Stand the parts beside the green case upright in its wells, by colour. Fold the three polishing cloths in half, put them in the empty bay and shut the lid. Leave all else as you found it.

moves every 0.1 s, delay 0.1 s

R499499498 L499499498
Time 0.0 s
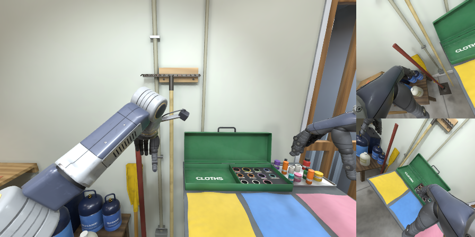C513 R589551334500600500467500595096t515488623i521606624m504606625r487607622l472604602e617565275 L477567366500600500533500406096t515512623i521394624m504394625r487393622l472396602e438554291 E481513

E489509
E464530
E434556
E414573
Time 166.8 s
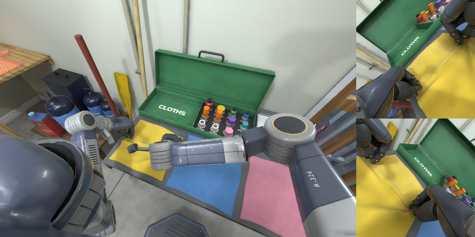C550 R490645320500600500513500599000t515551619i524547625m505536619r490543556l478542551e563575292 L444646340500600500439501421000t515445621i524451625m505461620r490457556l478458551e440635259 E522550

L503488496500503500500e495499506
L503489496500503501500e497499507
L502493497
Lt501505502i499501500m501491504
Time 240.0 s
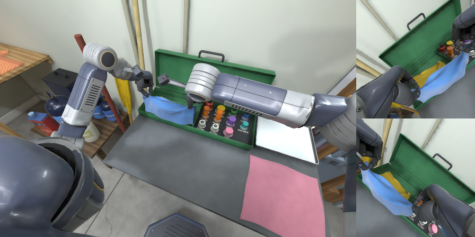C550 R513604344489599503524500597000t516549621i515563624m506545563r490543556l478542551e586554286 L469604363510599495448500415000t514460623i516445624m506455562r489457556l478458551e412606300 E522550

R499499470500500500500 L500499470499499499500
R499500470e506497497 L499500470
R499500470500501500500e503495498 L499500470
R500500470 L499500470
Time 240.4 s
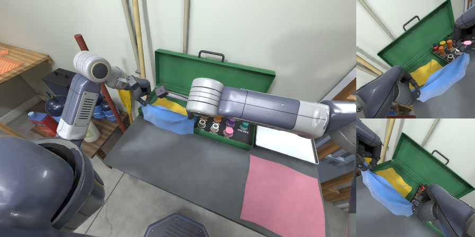C550 R512605331489599503524499597000t516549621i515563624m506545563r489543556l478542551e588553285 L469605350511599494449500414000t514460623i516445624m506455562r489457556l478458551e412611293 E522550

R500501470 L499501470e495505485
R499503471 L500502471e488501482
R498505471 L499504471e488501479
R498507471 L498506471e489501475
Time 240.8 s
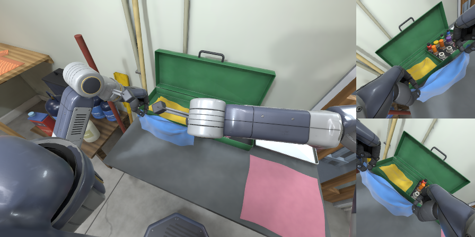C550 R511606318489599504525499597000t516549621i515563624m506545563r489543556l478542551e588553285 L468606338510599494449500414000t514460623i516445624m506455562r489457556l478458551e408613284 E522550

R498508472 L498508472e495506474
R498510473 L499510473e503513474
R499513478 L499513478
R501516485 L500515485
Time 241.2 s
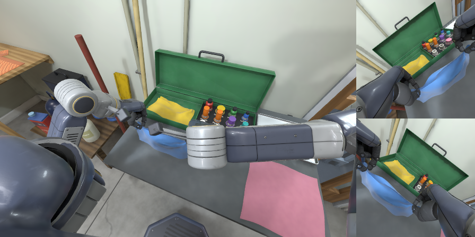C550 R510610307489599503525499597000t516549621i515563624m506545563r490543556l478542551e587555286 L467610326511599494449500414000t514460623i516445624m506455562r489457556l478458551e409618272 E522550

R503520496 L503519496e522520482
R504523506 L505522506
R507522513e507509497 L507522514
R508519517e510506496 L507520518
